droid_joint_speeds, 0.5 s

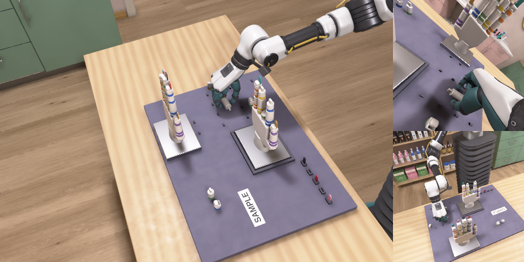R joints 3 47 79 46 -48 1, 441 -554 875, 0 0 -100, 99 -16 0, 17, tips 15 24 125, 15 69 125, 7 43 74, -10 40 66, -21 39 59. Torso joints 451. Base. Camera 885 211 1783, -26 -60 -76, -87 49 -9

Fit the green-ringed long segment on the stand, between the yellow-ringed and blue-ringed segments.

[-0.03, -0.16, 0.11, -0.61, -0.06, 0.15, 0.83, 0.000, 0.000, 0.000, 0.000, 0.000, 0.000, 0.000, 0.000, 0.000, 0.000, 0.000, 0.000, 0.000, 0.000, 0.000, 0.000, 0.000, 0.000, 0.000]
